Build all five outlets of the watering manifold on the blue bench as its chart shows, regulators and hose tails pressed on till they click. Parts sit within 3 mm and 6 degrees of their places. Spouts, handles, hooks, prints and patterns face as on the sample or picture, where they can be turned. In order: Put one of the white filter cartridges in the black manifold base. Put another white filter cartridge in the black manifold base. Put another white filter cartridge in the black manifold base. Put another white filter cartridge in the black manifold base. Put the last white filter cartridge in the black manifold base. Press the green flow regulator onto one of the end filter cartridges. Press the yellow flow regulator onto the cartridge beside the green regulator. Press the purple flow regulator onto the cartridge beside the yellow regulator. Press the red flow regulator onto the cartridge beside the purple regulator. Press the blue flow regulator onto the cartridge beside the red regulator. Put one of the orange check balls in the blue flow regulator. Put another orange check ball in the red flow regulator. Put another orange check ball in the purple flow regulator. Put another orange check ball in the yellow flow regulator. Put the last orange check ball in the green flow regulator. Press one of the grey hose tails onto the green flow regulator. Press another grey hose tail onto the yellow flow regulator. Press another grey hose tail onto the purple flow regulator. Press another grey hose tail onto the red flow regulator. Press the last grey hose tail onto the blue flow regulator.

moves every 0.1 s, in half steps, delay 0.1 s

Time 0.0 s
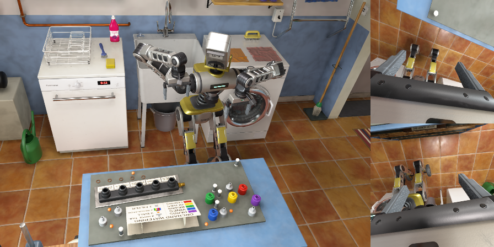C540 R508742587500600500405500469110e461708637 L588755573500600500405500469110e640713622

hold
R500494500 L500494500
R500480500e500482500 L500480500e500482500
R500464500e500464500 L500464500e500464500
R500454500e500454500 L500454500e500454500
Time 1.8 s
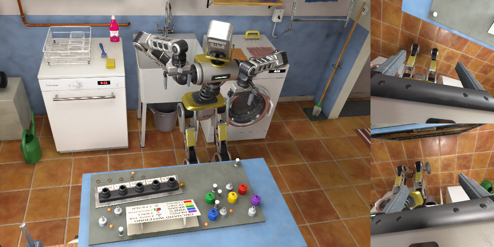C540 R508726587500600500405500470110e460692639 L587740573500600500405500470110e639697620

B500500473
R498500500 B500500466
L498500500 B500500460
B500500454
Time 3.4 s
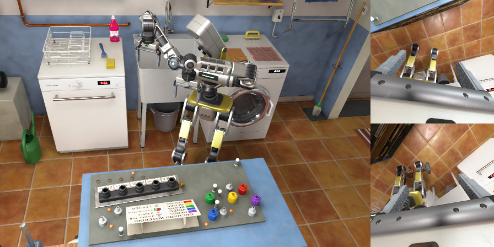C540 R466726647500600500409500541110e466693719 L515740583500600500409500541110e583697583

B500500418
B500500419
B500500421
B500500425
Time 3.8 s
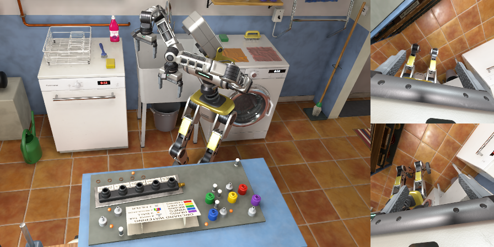C540 R463726672500600500422500562110e481693741 L495740598500600500422500562110e561697581

B500500428
B500500432
B500500437
B500500442
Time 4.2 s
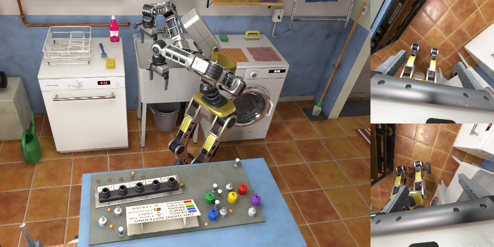C540 R465726693500600500437500577110e497693757 L481740614500600500437500577110e543697583

R500500498 B500500448
B500500454
L500500498 B500500460
B500500466
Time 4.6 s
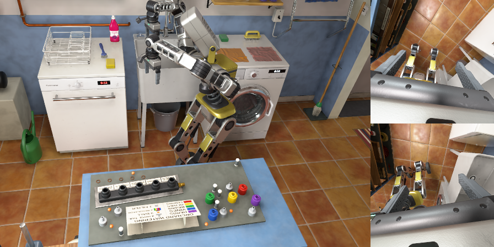C540 R470726708500600500449500586110e510693766 L473740627500600500449500586110e530697587

B500500473
R500500498 B500500481
L502500498 B500500489
B500500495
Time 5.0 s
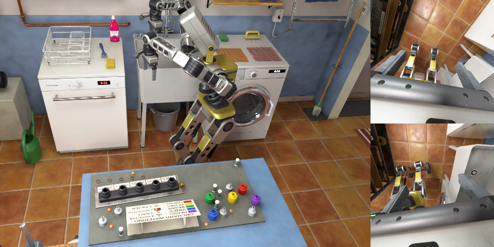C540 R473726715500600500456500590110e516692769 L470740634500600500456500590110e525697589

B504500499
B512500500
B522500500
B531500500
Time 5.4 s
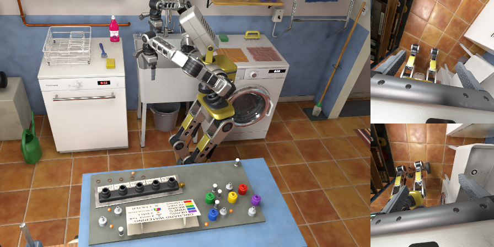C540 R470726714500600500456500590110e512692767 L468739633500600500456500590110e521697587

B539500500
B546500500
B552500500
R498500498 B557500500
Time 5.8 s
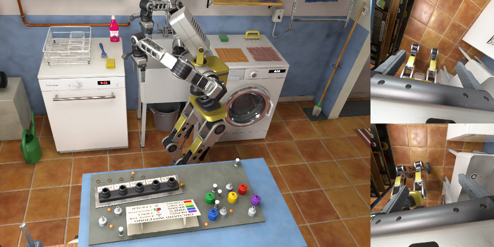C540 R454726706500600500456500590110e494692758 L451739625500600500456500590110e503697579

B562500499
B566500499
B568500500
B569500500
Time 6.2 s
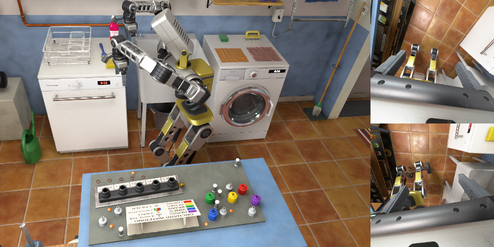C540 R429726694500600500456500590110e469692746 L426740613500600500456500590110e478697566

B570500500
B569500499
B566500499
B563500500
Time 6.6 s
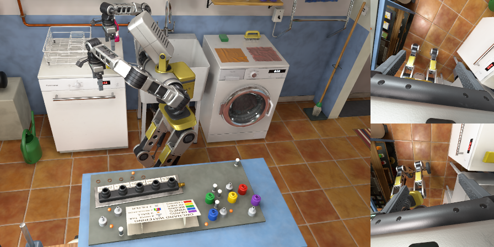C540 R402726680500600500457500590110e442692733 L399740600500600500457500590110e451697553

B559500500
B553500500
B547500500
B540500500
